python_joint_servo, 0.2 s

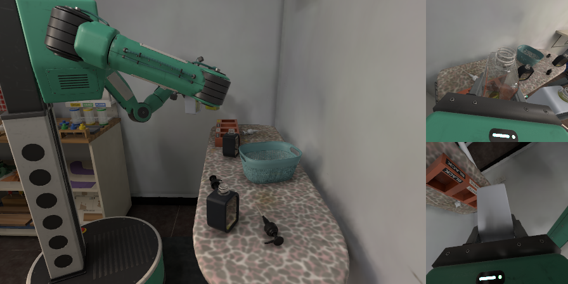R joints 67 18 -86 113 33 -66 55, 537 118 936, 51 50 -70, -70 71 0, 56. L joints 29 -2 17 98 54 -96 125, 676 184 980, 45 -79 -40, -87 -49 -1, 50. Torso joints 649. Base. Camera 129 -1063 1170, 37 86 -35, 92 -40 -1
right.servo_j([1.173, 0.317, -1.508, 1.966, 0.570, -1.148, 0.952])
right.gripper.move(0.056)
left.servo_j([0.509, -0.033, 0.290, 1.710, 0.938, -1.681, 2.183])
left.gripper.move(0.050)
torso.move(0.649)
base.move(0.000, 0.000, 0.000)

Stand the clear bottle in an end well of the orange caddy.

right.servo_j([1.174, 0.318, -1.508, 1.968, 0.570, -1.148, 0.952])
right.gripper.move(0.050)
left.servo_j([0.478, -0.032, 0.341, 1.771, 0.836, -1.584, 2.257])
left.gripper.move(0.047)
